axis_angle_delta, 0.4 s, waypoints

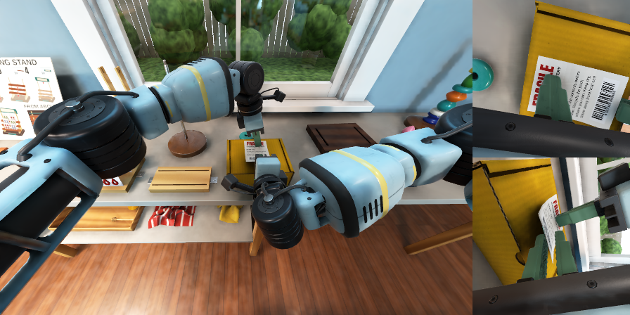R 532 -65 95, 94 1 -35, 35 0 94, 12. L 627 -71 83, 0 -25 -97, -100 -2 0, 0. Base. Head 0 46. Camera 226 0 422, 70 0 -72, 0 -100 0

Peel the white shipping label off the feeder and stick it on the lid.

right position: -4.3 -0.1 1.0; rotation: 0.04 0.96 0.29 0.1; gripper: 3.0
left position: 0.0 -0.1 -0.7; rotation: 0.50 0.83 -0.24 0.3
base: 0.0 0.0 0.0
